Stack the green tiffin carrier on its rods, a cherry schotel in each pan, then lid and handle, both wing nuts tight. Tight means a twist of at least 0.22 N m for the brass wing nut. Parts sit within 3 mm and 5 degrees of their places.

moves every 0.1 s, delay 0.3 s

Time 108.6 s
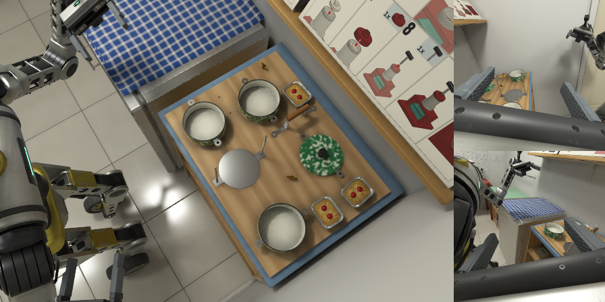C571 R433681256499514599593463507110e394732197 L430669378557507418421534449110e370729403

hold
L501500500
L504498501501499498500
L509494502502497496500
L515491503503495494500e504495503
L522488505504493491500e505493505
L527484507506491488500e507491506
L532480509508488485500e509488506
L536476511510486482500e510486507
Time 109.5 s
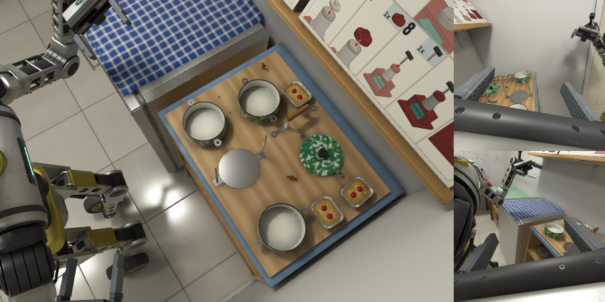C571 R433681256499514599593463507110e394732198 L433667378560506420425539447110e372728404

L539472513513484480500e511484508
L541467516517481477500e512481508
L540462518521478474500e512478508
L538458519525476472500e511477509
L534453519530475471500e512474509
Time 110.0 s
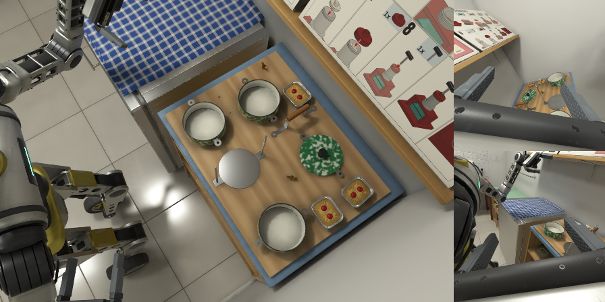C571 R433681256499514599593463507110e394733197 L451656383577498436453567442110e377721408

L529447518534473469500e511472509
L521441515538471467500e508470509
L512438510543469465500e507469508
L503435503547467464500e506467507
L495435493550466463500e505466506
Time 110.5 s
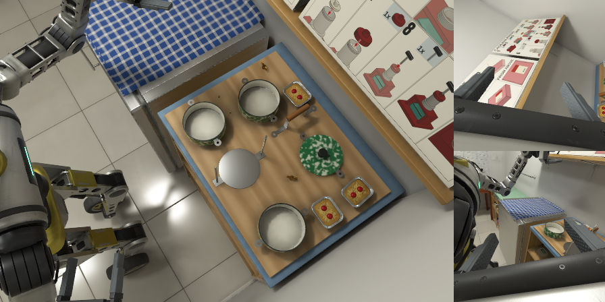C571 R433681256499514599593463507110e394733197 L470632393592477467516596478110e383707412

L487438482552466463500e504464505
L480445470554466462500e502464504
L476455460556466461500
L475468452557467461500
L476484447557469461500
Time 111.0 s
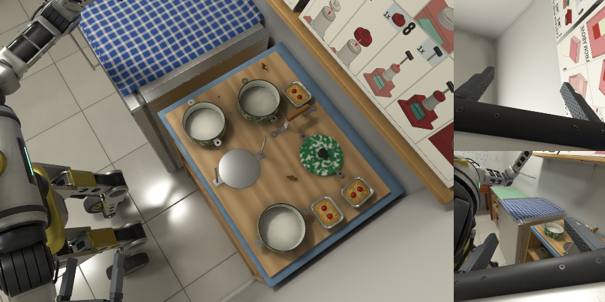C571 R433681256499514599593463507110e394733198 L471599392577439482553544573110e386689416

L479499446558472462500
L484515449557475463500e489468501
L490528457557478465500e488469500
L495539468555482467500e488471499
L499547480554486471500e486475499
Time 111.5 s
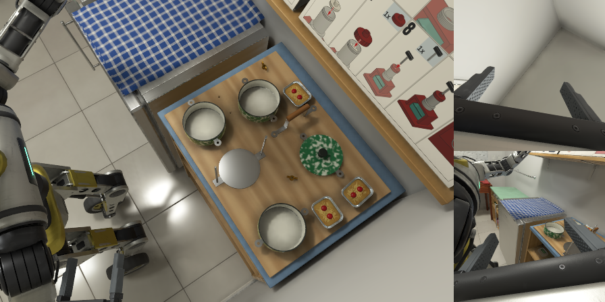C571 R433681256498514599593463507110e394732198 L459585366546432443491433573110e384671417

L502551493552489475500e487476498
L504551505549491479500e486479498
L503549515546494483500e487481498
L502545523542496487500e487484498
L500539529538498491500e488485497
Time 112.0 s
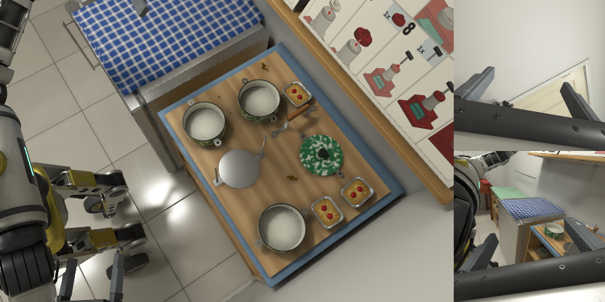C571 R433681256498514599593463507110e394732198 L457606352543485411433428480110e377657417

L498534531533499494500e489487497
L497528530528499497500e490489497
L496523528523499498500e492491498
L495517524519500499500e494492498
L495512519514500500500
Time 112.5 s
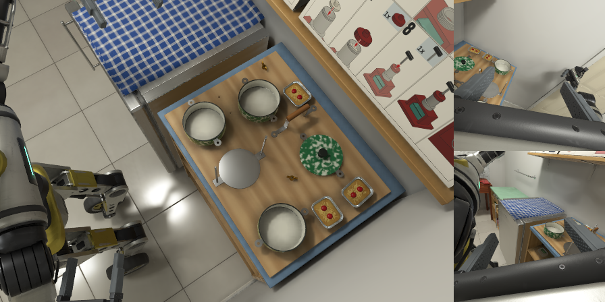C571 R433681256498514599593463507110e394732198 L457629364551538423424478439110e370649416

L497507512509500501500
L499504506
L500501502501500500500
hold
hold
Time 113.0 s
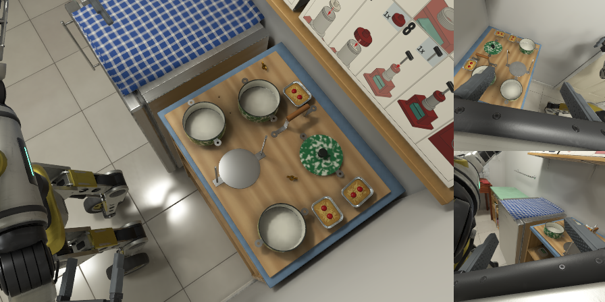C571 R433681256498514599593463507110e394733197 L455638376552559439424499435110e367646415

hold
B500500497
B500500487
B500500472
R500500499 L501500498 B500500457
B500500445
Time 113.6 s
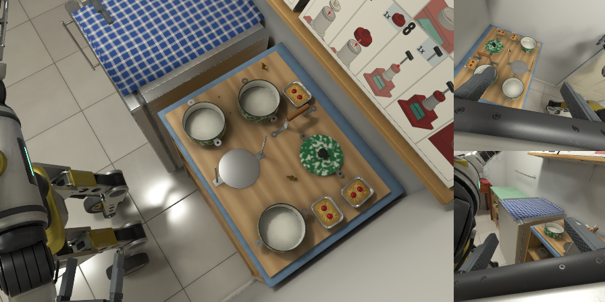C571 R433681255499514599593463506110e392733197 L456638376552560439424500435110e369646415

B500500436
B500500429
B500500427
L500500499 B500500429
B500500434
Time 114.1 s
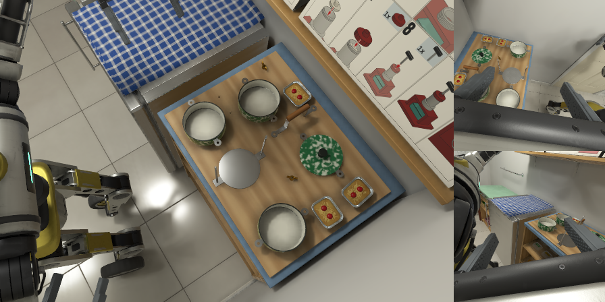C571 R425681244515514598592463491110e377733194 L468638360541560431414500448110e387646413

L500500500 B500500442
B500500454
L500500501 B500500468
L500500502 B500500483
B503500490
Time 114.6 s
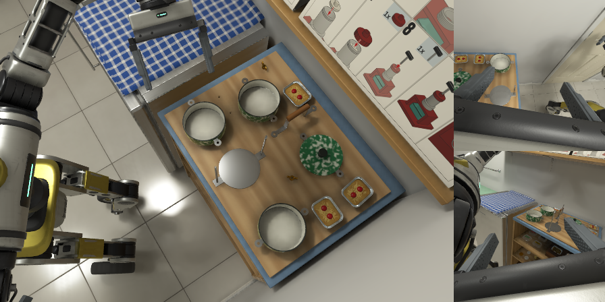C571 R411681231539514591587463468110e351733194 L481638331523560423404500471110e416646403

B512500483
B523499466
B533498449
L502501498 B540498438
B544498434
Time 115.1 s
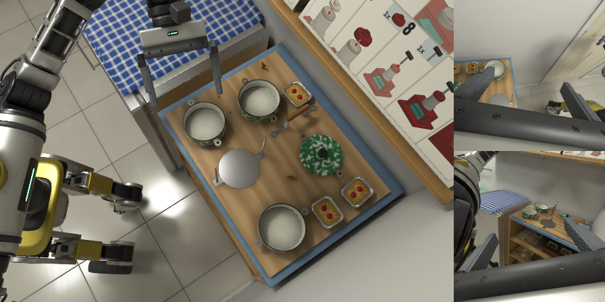C571 R407680227547514587584463461110e345733195 L484638322517560421402500479110e427646399

R500500500 B543498435
L500500499 B539498440
B531498451
B521499466
L499499502 B510499484
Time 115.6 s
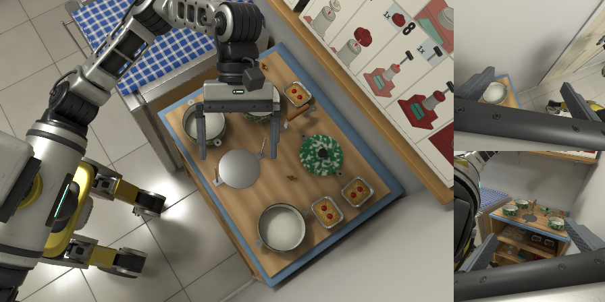C571 R412681216564515575574463444110e344733199 L509638292499560420400500501110e468646379

R500500501 L499499503
R500500501
hold
hold
hold
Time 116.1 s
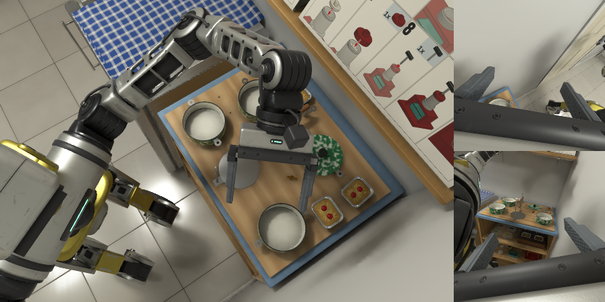C571 R413681210572514568567463436110e344733200 L517638275490560420401500512110e487646366

hold
L498504509501500500460
L496510519502500500460
L494520529503499500460
L493530534504498500464
L492537537506498500500
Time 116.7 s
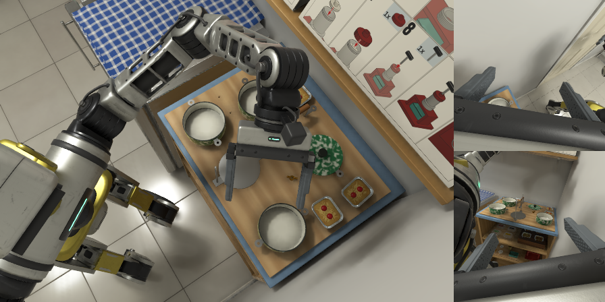C571 R413681210572514568568463436110e344733200 L517639277491560421401500512092e486646368

L492540538507498500500
L492541539508498500500
L492541539509498500500
L492541538510498500500
L492542538510497500500
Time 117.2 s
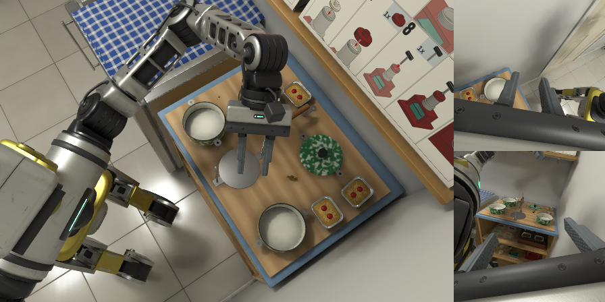C571 R413681210572514568568463436110e344733200 L513654294493567426400499508034e480657383

L492542539510497500500
L492541539510498500500
L492541538510498500500
L492542538510497500500
L492542538510497500500
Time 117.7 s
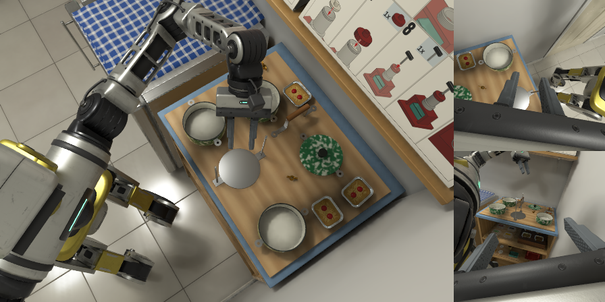C571 R413681210572514568568463436110e344733200 L509677315497578438400499503034e469670396

L492541538509497500500
L492541538509497500500e472523509
L492541538509498500500e473523507
L492541538508498500500e472520505
L492541538508498500500e471516504
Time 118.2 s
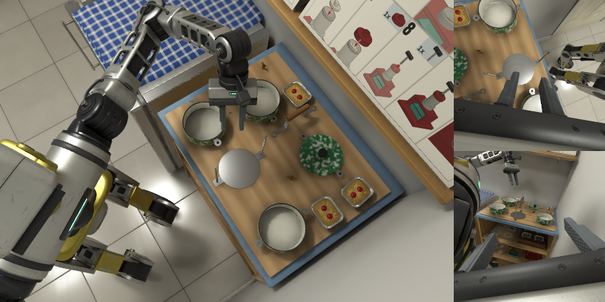C571 R413681210572514568568463436110e344733200 L505699336500588452400499498034e454682404

L492539536507498500500e471514503
L493535532506498500500e473512502
L495527525504499500500e479508501
L496519517503499500500e487505500
L498510509
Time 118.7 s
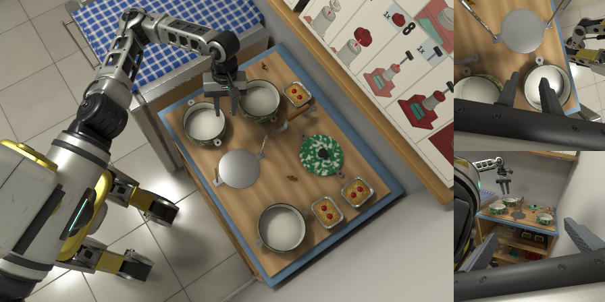C571 R413681210572514568568463436110e344733200 L500721356502594465400500494034e439692407

hold
hold
hold
L501509498
L503519496
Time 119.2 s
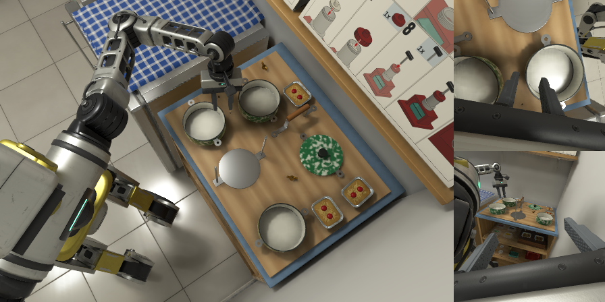C571 R413681210572514568568463436110e344733200 L498730364502595469400500492034e432695407

L504529494
L504534493e502500500
L503532494e502500500
L502526495e502500500
L501520496e502500500
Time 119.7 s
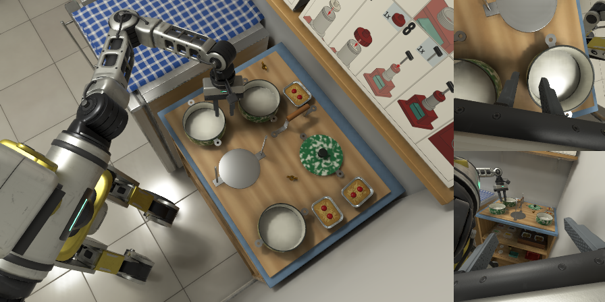C571 R413681210572514568568463436110e344733200 L500739362502595469400500492034e432694407

L500515497
L500509499
hold
L500500500500501500500
hold
